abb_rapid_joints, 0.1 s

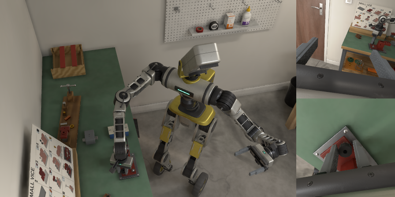R joints 91 10 -107 49 -77 78 18, 580 -95 44, -1 0 -100, 33 -94 0, 31. L joints -18 36 67 112 -62 80 -51, 326 446 250, 82 -57 -7, -58 -82 -4, 110. Torso joints 419. Base. Camera 1241 493 1497, -59 -38 -71, -54 84 0
T_ROB_R: MoveAbsJ [90.7,9.5,-107.4,48.7,-77.5,77.9,18.5], vmax, fine, tool0;
T_ROB_R: g_MoveTo 31.4;
T_ROB_L: MoveAbsJ [-18.2,35.8,66.8,111.8,-62.3,80.3,-50.6], vmax, fine, tool0;
T_ROB_L: g_MoveTo 110.0;
Set_torso [418.8];
Set_base [0.0,0.0,0.0];

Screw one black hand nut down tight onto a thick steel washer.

T_ROB_R: MoveAbsJ [91.4,11.1,-107.8,52.6,-78.2,77.1,21.0], vmax, fine, tool0;
T_ROB_R: g_MoveTo 30.9;
T_ROB_L: MoveAbsJ [-18.2,35.7,66.9,111.8,-62.2,80.3,-50.6], vmax, fine, tool0;
